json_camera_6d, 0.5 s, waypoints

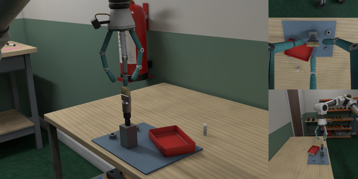R -30 -31 1005, 5 96 29, -12 -28 95, 54, tips 0 -33 200, 29 16 200, -29 16 200. Base. Camera 476, -5 -96 -28
{"arm": {"position": [-0.030, -0.031, 1.005], "rotation": [-0.992, 0.083, -0.098, -0.118, -0.279, 0.953], "gripper": 0.054, "thumb": [0.000, -0.033, 0.200], "index": [0.029, 0.016, 0.200], "middle": [-0.029, 0.016, 0.200]}, "base": [0.000, 0.000, 0.000]}

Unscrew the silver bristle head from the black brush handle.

{"arm": {"position": [-0.027, 0.000, 1.015], "rotation": [-0.992, 0.083, -0.098, -0.118, -0.280, 0.953], "gripper": 0.054, "thumb": [0.000, -0.033, 0.200], "index": [0.029, 0.017, 0.200], "middle": [-0.029, 0.016, 0.200]}, "base": [0.000, 0.000, 0.000]}
